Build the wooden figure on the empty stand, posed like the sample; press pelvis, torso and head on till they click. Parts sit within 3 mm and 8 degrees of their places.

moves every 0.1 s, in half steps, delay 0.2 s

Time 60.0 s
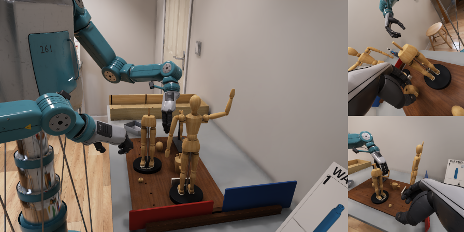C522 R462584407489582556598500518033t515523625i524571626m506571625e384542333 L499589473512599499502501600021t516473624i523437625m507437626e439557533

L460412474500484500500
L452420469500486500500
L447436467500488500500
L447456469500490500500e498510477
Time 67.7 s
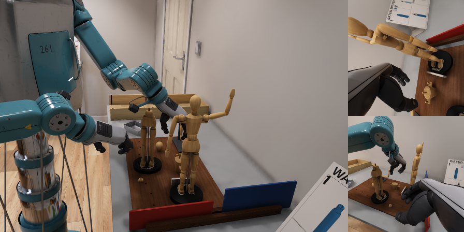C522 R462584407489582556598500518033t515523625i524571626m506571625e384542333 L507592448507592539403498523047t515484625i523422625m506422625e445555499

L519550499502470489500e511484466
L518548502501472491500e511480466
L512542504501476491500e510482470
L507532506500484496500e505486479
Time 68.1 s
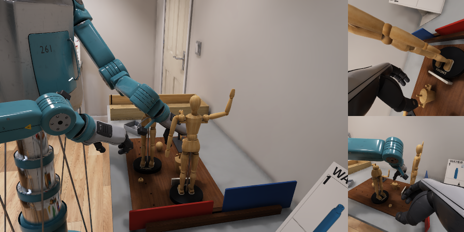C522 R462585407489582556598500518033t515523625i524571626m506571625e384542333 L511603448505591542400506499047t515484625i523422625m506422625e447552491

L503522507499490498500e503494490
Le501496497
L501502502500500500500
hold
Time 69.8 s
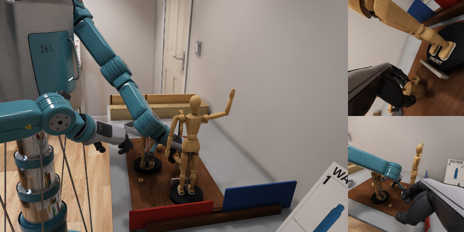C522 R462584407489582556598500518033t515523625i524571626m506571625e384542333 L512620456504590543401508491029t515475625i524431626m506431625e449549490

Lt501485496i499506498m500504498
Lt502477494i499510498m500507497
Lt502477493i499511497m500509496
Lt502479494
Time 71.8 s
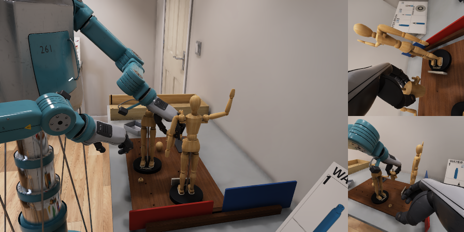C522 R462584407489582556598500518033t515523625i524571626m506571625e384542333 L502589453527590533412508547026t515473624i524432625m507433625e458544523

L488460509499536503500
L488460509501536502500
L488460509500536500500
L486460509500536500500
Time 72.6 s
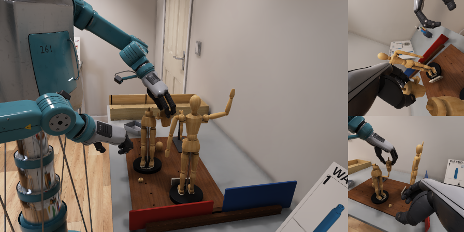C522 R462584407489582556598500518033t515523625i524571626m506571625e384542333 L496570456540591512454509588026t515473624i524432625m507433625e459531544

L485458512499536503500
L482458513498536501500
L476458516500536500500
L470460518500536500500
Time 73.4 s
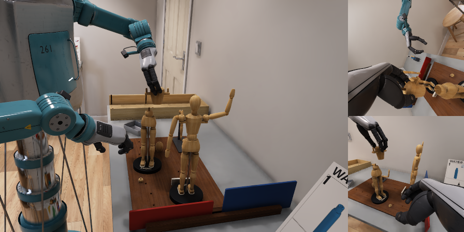C522 R462584407489582556598500518033t515523625i524571626m506571625e384542333 L486554462541591490505509599026t515473624i524432625m507433625e455514561

L491524505500514500500
L501522502501506502500t503479494i498511497e499498503
L500514500501502502500
hold
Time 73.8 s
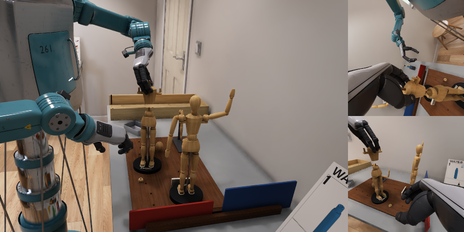C522 R462585407489582556598500518033t515523625i524571626m506571625e384542333 L482558463539591485516509598026t515473624i524432625m507433625e453513564

hold
L500502500
hold
hold
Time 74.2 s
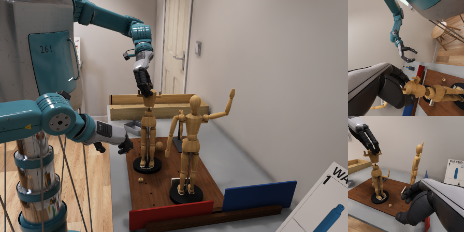C522 R462584407489582556598500518033t515523625i524571626m506571625e384542333 L482559463539591485517509598026t515473624i523432625m507433625e453513563

L499500503
L499502503
L499506503
L500508500503500501500
L502508499
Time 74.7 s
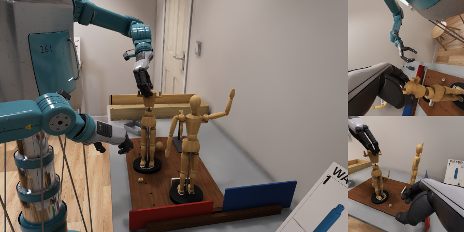C522 R462584407489582556598500518033t515523625i524571626m506571625e384542333 L482559464539591485517509598026t515473624i523432625m507433625e453513564

L501508497503502501500
L500510500
L500508500503500501500
L500508500
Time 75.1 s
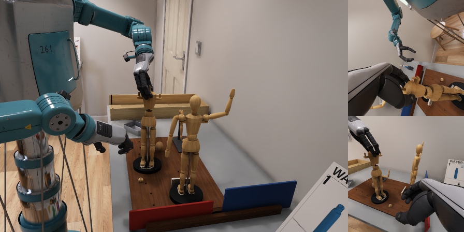C522 R462584407489582556598500518033t515523625i524571626m506571625e384542333 L482562463538592486518508598026t515473624i523432625m507433625e453514563

L501508497503500501500
hold
L500502500
hold
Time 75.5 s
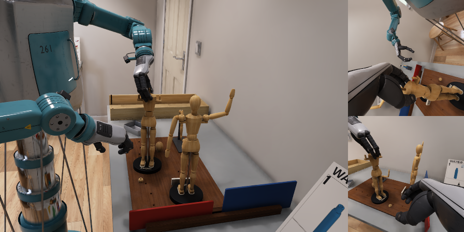C522 R462584407489582556598500518033t515523625i524571626m506571625e384542333 L482563463537592488517506598026t516473624i523432625m507433624e454515562

Lm499508498
Lt502474491i499514496m499510497
L500506500t504462483i498521493m499516493
L500510500t505458480i497523492m499519492
L500514500t506457480
L500518500i497524492m500519492
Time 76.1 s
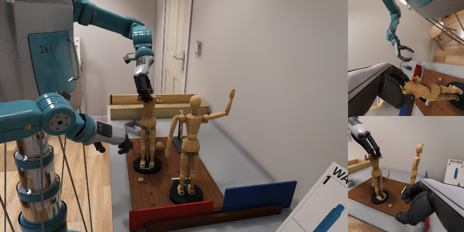C522 R461584407490582556598500518033t515523625i524571626m506571625e384542333 L482563463538592487517507598024t514472624i523432625m505434625e454515562

L503522501t507458479i498524491
L503526501i498523492m500520491
L501528502
L500530500
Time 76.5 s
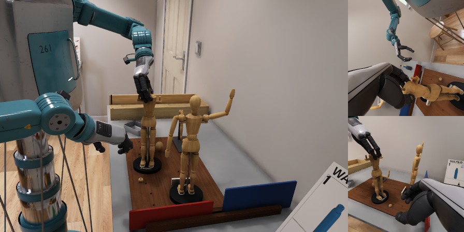C522 R461584407490582556598500518033t515523625i524571626m506571625e384542333 L482564463538591487517507598024t514472624i525433625m505434624e454515562

hold
hold
L500520500
hold
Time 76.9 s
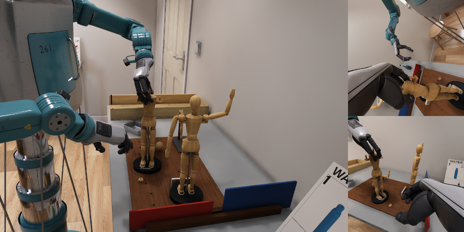C522 R462585407489582556598500518033t515523625i524571626m506571625e384542333 L483566463538592487517506598023t513472624i526433625m504434624e454516562

hold
hold
L498504501
L496498501t505467487i496516495m502514495
Lt501488497i498506498m501505498
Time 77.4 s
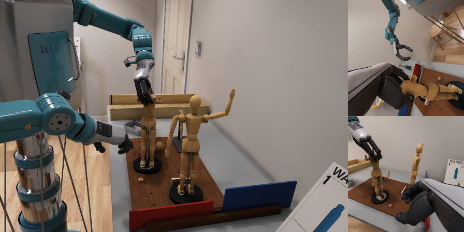C522 R461584407490582556598500518033t515523625i524571626m506571625e384542333 L483566463538592487517507598022t513472624i526433625m504434624e454516562

Lt500501500i501500500m499500500
Lt500501500i501499500m499499500
Lt500501500i500499500m499499500
Lt500501500i500498500m500498500
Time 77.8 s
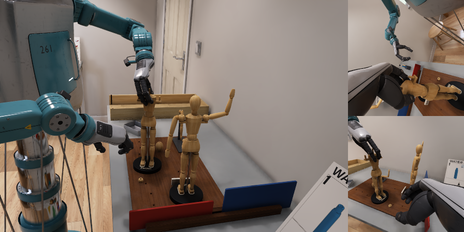C522 R462584407489582556598500518033t515523625i524571626m506571625e384542333 L483566463537592488517506598026t513474624i526432625m504433625e454516562

L500498500t501506500i499495500m500495500
Lt502512500i499491500m501488500
Lt502509500i498493500m502491500
Lt501504500m502496500
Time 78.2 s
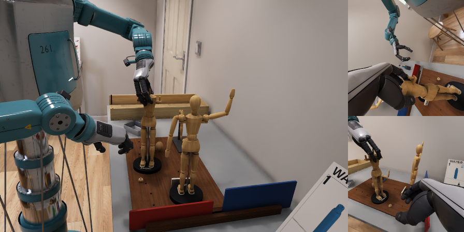C522 R462584407489582556598500518033t515523625i524571626m506571625e384542333 L482566463537592488517506598039t514480624i525426626m504426625e454516562

hold
Lm501501501
L498498501
L494486502
L488470507500502500500
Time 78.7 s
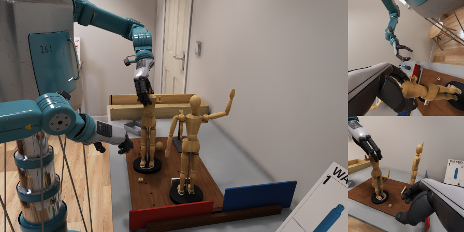C522 R462584407489582556598500518033t515523625i524571626m506571625e384542333 L482566463537592488517506598047t515484624i524422626m506422626e454516562

L480444520500506500500
L476426537503512501500
L493446560506522500500
L514476576506528500500t500497501i500503500m500503500
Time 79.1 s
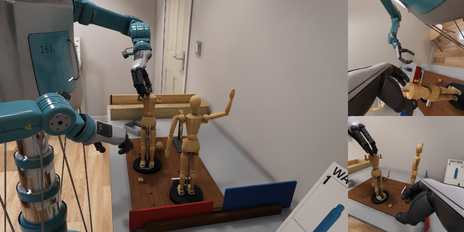C522 R462584407490582556598500518033t515523625i524571626m506571625e384542333 L478553469537592486524505597047t515484624i524422626m506422626e451510566

L529500581506532500500t500495501i500505500m500505500
L535514576509534501500t500495500i500505500
L538522571509534501500t501490498i499506499m500506498
L537524565508536499500t500498500i500501500m500501500
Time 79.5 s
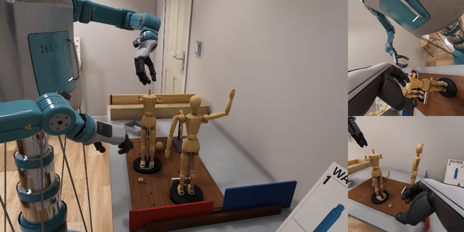C522 R462584407490582556598500518033t515523625i524571626m506571625e384542333 L483553484534593483543500590038t515480625i524427626m506426626e444505573

L539526562508536499500t500501500
L538528560508536499500
L540530560508534499500
L542532559510534498500e526502479
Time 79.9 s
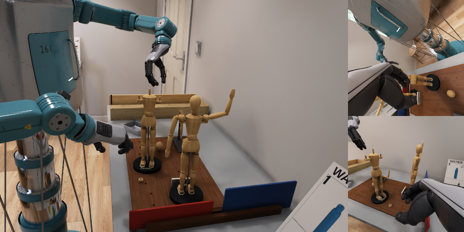C522 R462584407490582556598500518033t515523625i524571626m506571625e383542333 L491559498529594480566496575035t515478624i524428626m506428626e445507572

L542534559510534498500
L544536560510534498500
L545544562510534498500
L545550562507530497500
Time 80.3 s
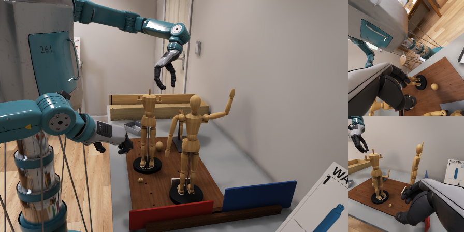C522 R462584407490582556598500518033t515523625i524571626m506571625e384542333 L501567512523595478584491553036t515479624i524428626m506428626e451508567

L542556555507522497500
L536558544506516498500
L527550526
L519538512504502499500
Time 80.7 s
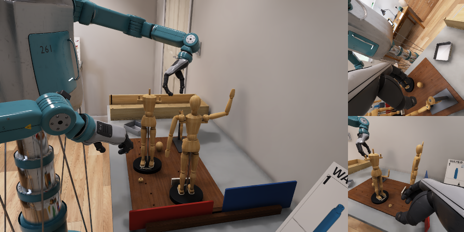C522 R462584407490582556598500518033t515523625i524571626m506571625e384542333 L509578523521595477591490539036t515479624i524428626m506428626e458513559

L510522505
hold
hold
hold
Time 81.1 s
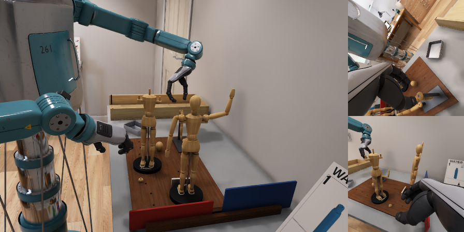C522 R462584407489582556598500518033t515523625i524571626m506571625e384542333 L511582524521595478592489539036t515479624i524428626m506428626e460515555

L506524493
L511548489500498500500
L512554487
L511548489t500498500i500503500m500503500
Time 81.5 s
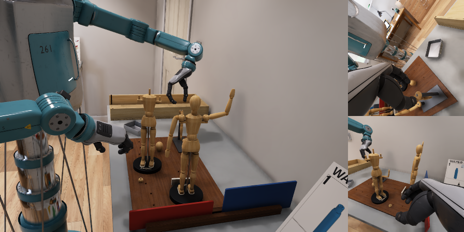C522 R462585407489582556598500518033t515523625i524571626m506571625e384542333 L512589522521595478591489539036t515479624i524428626m506428626e461518552

L507536491t500495500i500506500m500506500
L504524494
L503512497t500496500i500506500m500506500
Lt500496500i500506500m500506500
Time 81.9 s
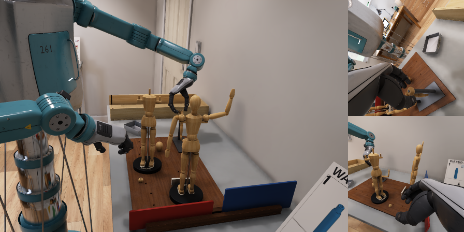C522 R462584407489582556598500518033t515523625i524571626m506571625e384542333 L514595520521595478591489539027t515475624i524433626m506433626e463522546

Lt500496500i500506500m500506500
Lt500496500i500506500m500506500
Lt500496500i500506500m500506500
Lt500501500m500501499
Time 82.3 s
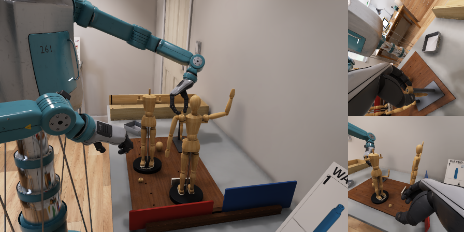C522 R462584407489582556598500518033t515523625i524571626m506571625e384542333 L514596520521595479591489539016t515471625i524440626m506440626e463522545

Lt500494498i499503498m500503498
Lt501488496i498505497m500505497
Lt501483495i498507497m500507497
hold
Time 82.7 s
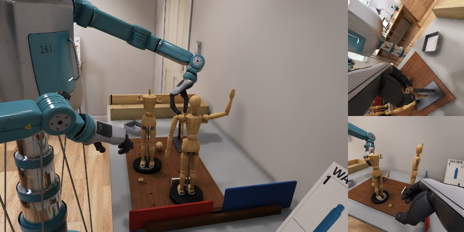C522 R462584407489582556598500518033t515523625i524571626m506571625e384542333 L514596520521595479591489540013t515470624i524441625m506441625e463522545

L500496500t501490497i499506498m500505498
L500480500m500504498e500484511
L499462498498498501500
L496452491498494501500
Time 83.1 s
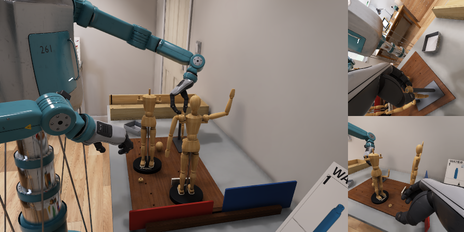C522 R462584407489582556598500518033t515523625i524571626m506571625e384542333 L514593520521595478591489540012t516469624i524441625m507442625e463521546

L495448476500488500500
L491448454500480500500
L486448435500472500500
L484452429497468499500t500490497
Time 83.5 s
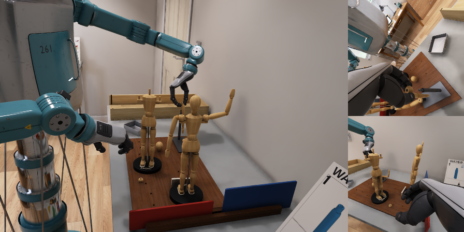C522 R462585407489582556598500518033t515523625i524571626m506571625e384542333 L513582513524595481586488550012t516469624i524441625m507442625e461516553

L485456431497466499500t500488497i499507498m499505498e488480524
L487460432498464501500t501486497i499508498m499506498
L488460434498464501500t501486496i499508497
L489460438497464499500t501486496i498509497m500507498
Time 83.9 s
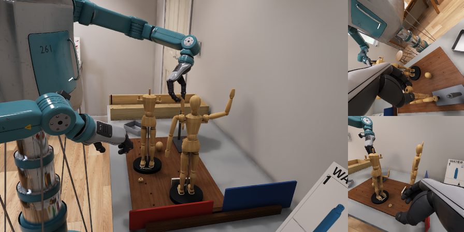C522 R462584407489582556598500518033t515523625i524571626m506571625e384542333 L510573500528595487572488568011t515468624i524441626m506442625e459512558

L490458440499464498500t501491498i498507498m500504499
L486458441499464498500
L479460444498464501500t501490497
L472466442498464501500
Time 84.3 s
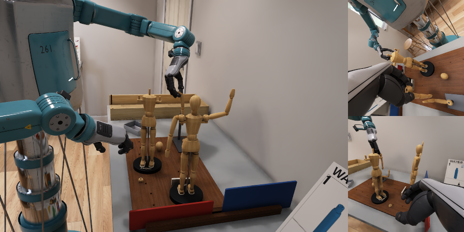C522 R462584407489582556598500518033t515523625i524571626m506571625e384542333 L507563486532594496549487587011t515468624i524442626m506443625e458510559

L464470439497464499500e506482498
L459472436497464499500e510480492
L454474436498466501500t501488497i499508497m500504498
L454480436500470500500t501487496m500505497
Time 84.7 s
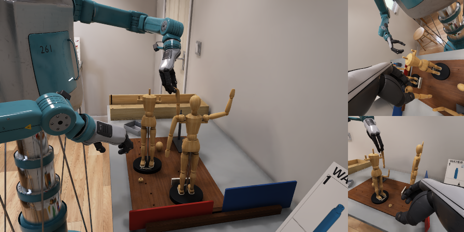C522 R462584407490582556598500518033t515523625i524571626m506571625e384542333 L499557473533594504524488596011t515468624i524441626m506443625e460506558

L461486442499474498500t502485495i498509496m500506497
L472504461498482501500i498508497
L486518480498488501500
L493520492t501488497m500504499
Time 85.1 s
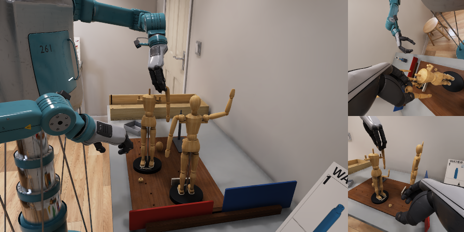C522 R462585407489582556598500518033t515523625i524571626m506571625e384542333 L492556463533594509508488599010t515468624i524442625m506443625e464505552

L497514499t501491498i499507498m500503499
hold
Lt501490497
hold
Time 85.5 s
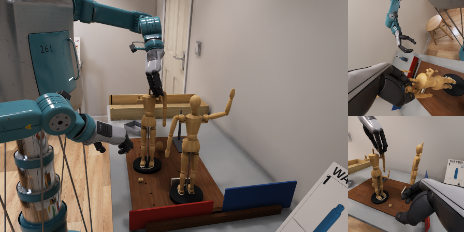C522 R462584407489582556598500518033t515523625i524571626m506571625e383542333 L491558462533594509506488599011t515468624i525442625m507443625e464507551

hold
L502502499499502496500
L502504499495506491500
L503506501494506489500
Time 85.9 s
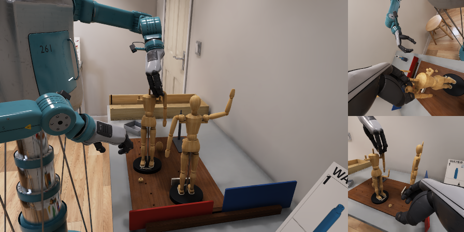C522 R462584407489582556598500518033t515523625i524571626m506571625e384542333 L491558462534594508507489599011t515468624i525442626m507443625e464507552

L501508502495504493500
L500508500
L500508500
L500510500
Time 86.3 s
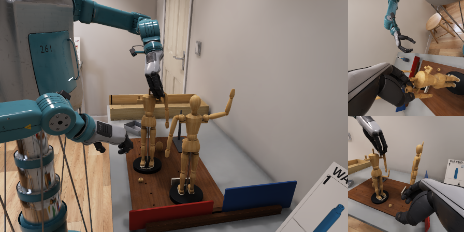C522 R462584407489582556598500518033t515523625i524571626m506571625e384542333 L492560462538592504509492599011t515468624i525442626m507443625e462509553

L500510500499502498500
L500506500
L500502500
Lt503490497
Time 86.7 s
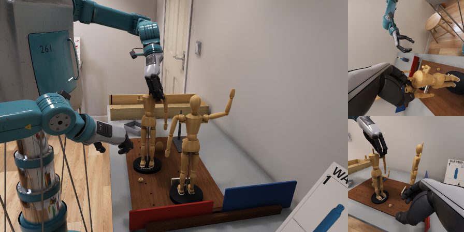C522 R462584407489582556598500518033t515523625i524571626m506571625e384542333 L492561462539592503510492599010t515468624i525442625m507443625e462510554

hold
hold
L500502500499500498500
L500506500
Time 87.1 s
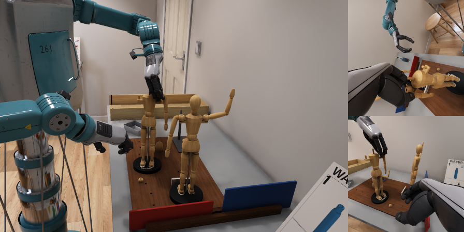C522 R462584407489582556598500518033t515523625i524571626m506571625e384542333 L492562462539592503510492599010t516468624i525442626m507443625e462510554

L498508501499502496500
L498508501496502495500
L498510501496502495500
L498510501499502496500
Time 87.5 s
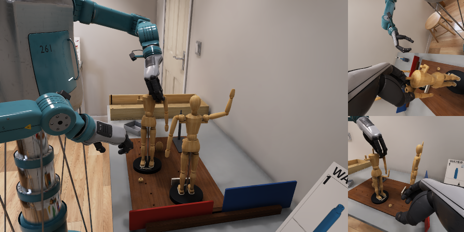C522 R462584407489582556598500518033t515523625i524571626m506571625e384542333 L492563462542591501511493599010t516468624i525442626m507443625e461511555

L498510501499502498500t501488496i498508497
L500500500501500502500t501486496m499504498
Li498509497
Lt502486496
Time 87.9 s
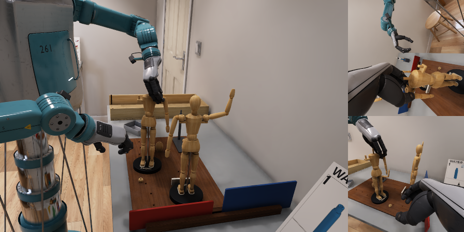C522 R462585407489582556598500518033t515523625i524571626m506571625e384542333 L492564462543590500512494599010t516468624i524442625m506443625e461512555

hold
hold
hold
L500498500501502502500t501490497i498508497m500502499
L500500500501508504500
